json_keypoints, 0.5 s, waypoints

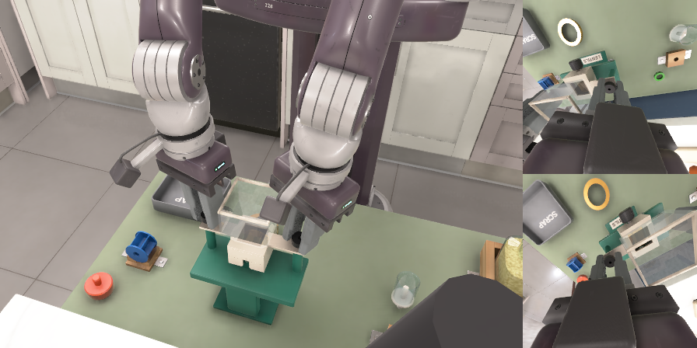R 497 -73 145, -1 10 -99, 36 93 9, 20. L 499 60 146, 0 -11 -99, 46 88 -10, 19. Base. Camera 903 146 647, -69 -24 -69, -32 95 -1
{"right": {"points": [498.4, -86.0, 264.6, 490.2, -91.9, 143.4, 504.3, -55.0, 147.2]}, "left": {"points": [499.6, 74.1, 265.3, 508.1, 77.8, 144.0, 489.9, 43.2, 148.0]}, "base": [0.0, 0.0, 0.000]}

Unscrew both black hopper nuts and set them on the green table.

{"right": {"points": [498.4, -86.2, 266.6, 495.2, -88.5, 145.7, 500.0, -58.9, 148.7]}, "left": {"points": [499.2, 72.9, 266.4, 503.0, 74.6, 145.6, 494.9, 46.0, 148.6]}}
